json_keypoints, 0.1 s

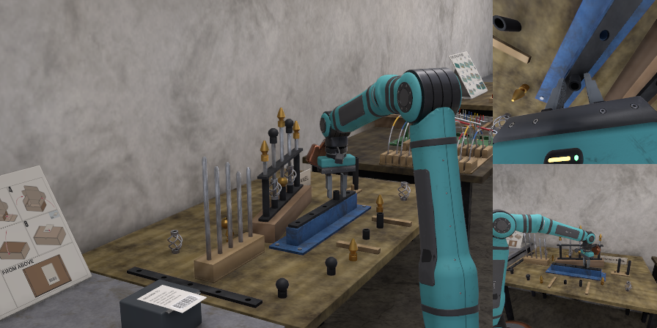R 626 -353 846, -1 0 -100, 58 82 0, 35. Base. Camera -493 1232 1410, 67 -70 -23, -73 -68 -3
{"arm": {"points": [627.1, -353.6, 965.5, 610.3, -375.8, 845.6, 641.9, -331.2, 845.4]}, "base": [0.0, 0.0, 0.000]}

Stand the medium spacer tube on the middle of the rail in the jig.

{"arm": {"points": [627.0, -353.8, 970.8, 610.1, -376.0, 850.9, 641.7, -331.4, 850.7]}}
